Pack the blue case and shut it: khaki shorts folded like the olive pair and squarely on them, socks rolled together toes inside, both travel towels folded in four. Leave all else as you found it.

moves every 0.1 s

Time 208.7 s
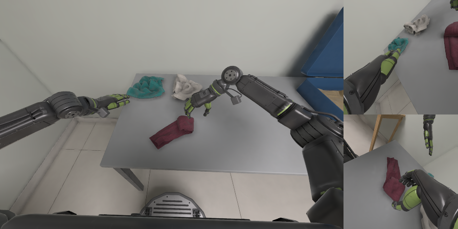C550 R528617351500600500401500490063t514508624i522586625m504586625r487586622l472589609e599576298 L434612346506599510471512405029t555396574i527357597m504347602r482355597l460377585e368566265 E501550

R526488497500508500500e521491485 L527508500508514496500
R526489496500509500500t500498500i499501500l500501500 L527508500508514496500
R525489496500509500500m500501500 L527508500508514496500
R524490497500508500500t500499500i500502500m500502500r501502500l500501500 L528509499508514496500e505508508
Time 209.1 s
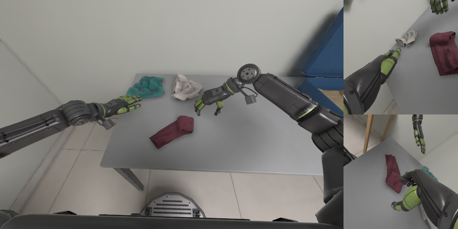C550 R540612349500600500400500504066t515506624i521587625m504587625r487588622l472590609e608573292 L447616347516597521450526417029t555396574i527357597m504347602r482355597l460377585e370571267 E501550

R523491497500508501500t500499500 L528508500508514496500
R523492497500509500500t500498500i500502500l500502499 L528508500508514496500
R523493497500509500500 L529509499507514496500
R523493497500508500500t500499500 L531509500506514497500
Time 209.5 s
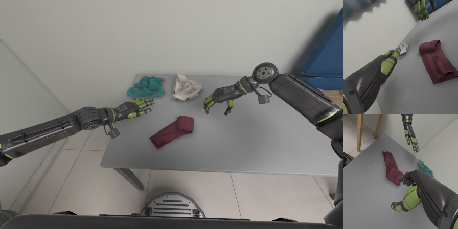C550 R549609349500600500401500515069t515505624i521589625m504589625r488589622l472591608e614571285 L458620348525593527438537431029t555396574i527357597m504347602r482355597l460377585e373575272 E501550

R523494496500507500500l500500501 L536508501503515498500
R524495496500507500500 L540509501501516499500
R524495496500508500500 L542509501500516500500
R523495496500508500500 L542509501500516500500
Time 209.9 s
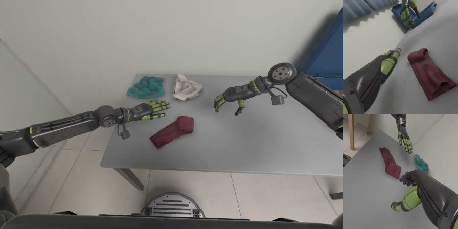C550 R559607347500600501404500527070t515504624i521589625m504589625r488589622l472590609e619569278 L475624348533591523424541448029t555396574i527357597m504347602r482355597l460377585e381577284 E501550

R522495495500507500500l500502499 L541508501500516500500
R522495495500507500500 L541509500500516500500
R522495496500508500500 L540510500500516500500
R522495496500508500500 L539511500500515499500
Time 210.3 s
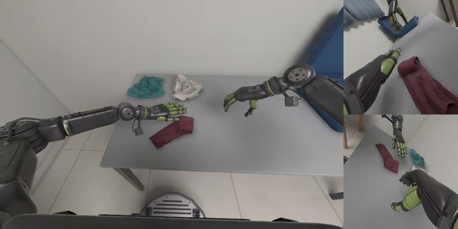C550 R570605346500600501408500539070t515504624i521589625m504589625r488589622l473588609e623567271 L495629349538592513413540470029t555396574i527357597m504347602r482355597l460377585e394581297 E501550

R524495495500509500500l499503499 L538514499500513499500
R525496494500510500500 L536517499501512500500e536519513
R525496493499510500500 L536520499501511500500e539519511
R522497494500510500500 L531520499500509499500e537519507
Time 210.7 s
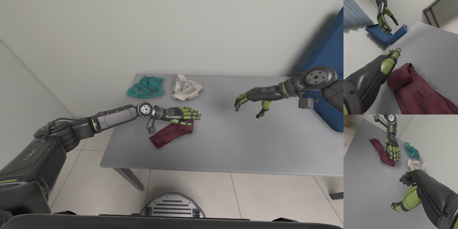C550 R581604344500600500414500552070t515504624i521589625m504589625r488589622l473589609e626564263 L511637349540592506409540487029t555396574i527357597m504347602r482355597l460377585e410590303 E501550

R517498496500508500500 L523517499500507499500
R510498496500505499500 L513510499501504500500
R504498498 L505504499501502500500
hold
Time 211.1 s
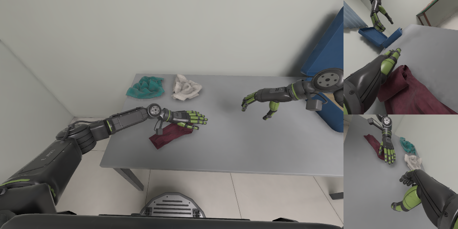C550 R586604342500600500419500559070t515504624i521589625m504589625r488589622l473589609e628562259 L518643349540591503409541494029t555396574i527357597m504347602r482355597l460377585e418594304 E501550

R499499499500500500500
R499499499
hold
L499499499
R497499499 L498499499
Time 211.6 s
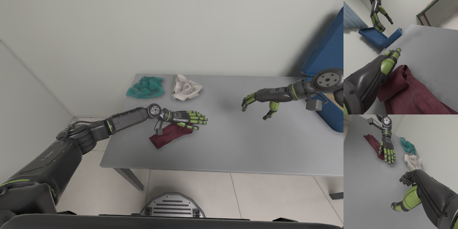C550 R586604342500600500419500559070t515504624i521589625m504589625r488589622l473589609e628562259 L518643349541591503409541494029t555396574i527357597m504347602r482355597l460377585e418595304 E501550

hold
L498499500
hold
hold
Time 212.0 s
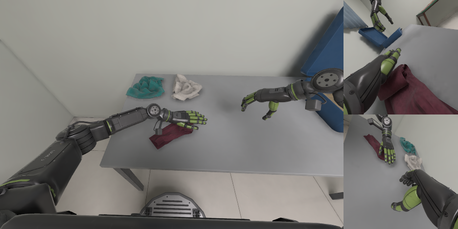C550 R586604342500600500419500559070t515504624i521589625m504589625r488589622l473589609e628562259 L518643349541591503409541494029t555396574i527357597m504347602r482355597l460377585e418595304 E501550

L495503499
L489508498500501499500
L486510498
L487510499500501499500
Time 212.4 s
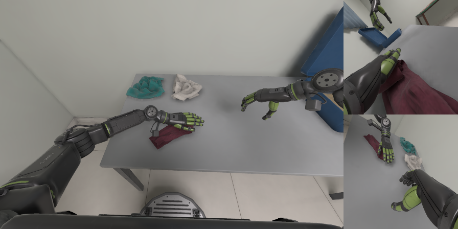C550 R586604342500600500419500559070t515504624i521589625m504589625r488589622l473589609e628562259 L514646349541591503409542495029t555396574i527357597m504347602r482355597l460377585e417597302 E501550

L492505499500501499500
hold
hold
L500499500
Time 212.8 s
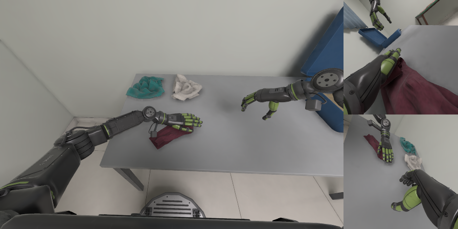C550 R586604342500600500419500559070t515504624i521589625m504589625r488589622l473589609e628562259 L513648348542591502409542496029t555396574i527357597m504347602r482355597l460377585e416598300 E501550

L499500500
L499501499
L499503499
L499505499
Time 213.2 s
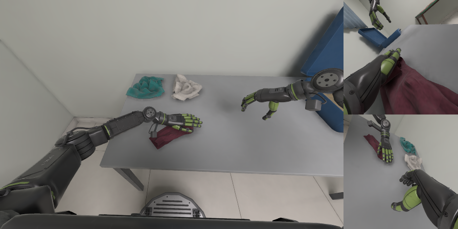C550 R586604342500600500419500559070t515504624i521589625m504589625r488589622l473589609e628562259 L513649349542591502409542496029t555396574i527357597m504347602r482355597l460377585e417599300 E501550

L499505499
L500505499
L500504500
L499505500
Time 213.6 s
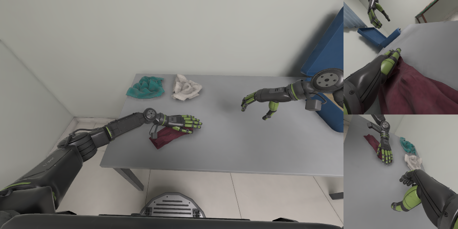C550 R586604342500600500419500559070t515504624i521589625m504589625r488589622l473589609e628562259 L513651349542591502409542496029t555396574i527357597m504347602r482355597l460377585e418600300 E501550

L499504499
L500503499
hold
L499500499
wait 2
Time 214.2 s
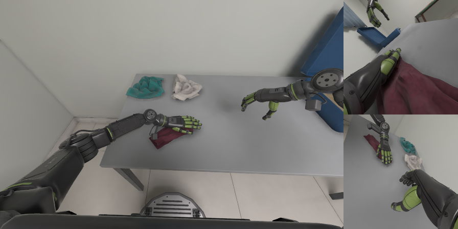C550 R586604342500600500419500559070t515504624i521589625m504589625r488589622l473589609e628562259 L513653349542591502409542496029t555396574i527357597m504347602r482355597l460377585e418601299 E501550

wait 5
L499499499500498499500
L498499498500496499500
L496499496500494500500
L495499495500492500500
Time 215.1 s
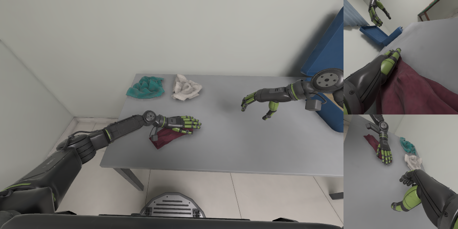C550 R586604342500600500419500559070t515504624i521589625m504589625r488589622l473589609e628562259 L513653348543590504410543492029t555396574i527357597m504347602r482355597l460377585e416601298 E501550

L495499495500491500500e486495498
L495499495500491500500e486493500
L495499495500491500500e487491500
L495499494500491500500
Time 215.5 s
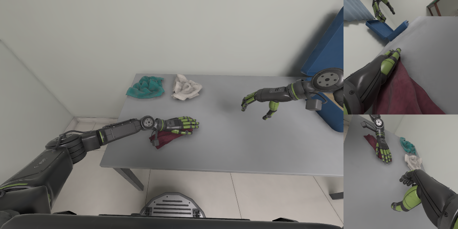C550 R586604343500600500419500559070t515504624i521589625m504589625r488589622l473589609e628562259 L510653346541591510412542478029t555396574i527357597m504347602r482355597l460377585e410598297 E501550

L495499495500491500500
L496499493500492499500e491487504
L497498490500493499500e492501495
L497498491500493500500e493516483
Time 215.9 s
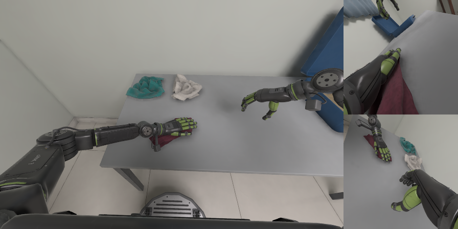C550 R586604343500600500419500559070t515504624i521589625m504589625r488589622l473589609e628562259 L509653344540590514415543469029t555396574i527357597m504347602r482355597l460377585e406595297 E501550

L496499492500492500500e495526475
L494498493500491500500e497529471
L493499492500490500500e498529469
L493498492501490500500
